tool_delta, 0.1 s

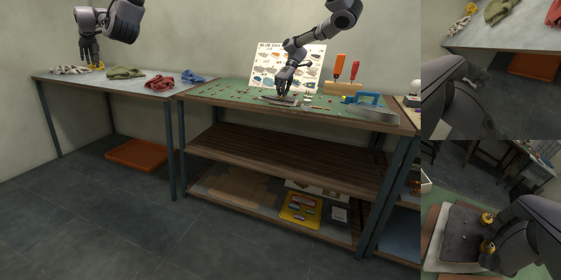R 392 307 1222, 0 100 0, -75 0 -66, 18, tips 15 31 124, 22 64 125, 5 63 125, -11 40 61, -27 38 55. L -545 156 1167, 0 100 0, 47 0 -88, 96, tips 15 12 123, 26 -105 124, 5 -106 125, -16 -106 122, -40 -102 103. Base. Camera 1141, 0 43 90, 100 -1 0

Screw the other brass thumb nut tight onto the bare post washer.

R500500500500499553485t501510497i500494499m500495498r500501497l500501498 L500500500 B500500500
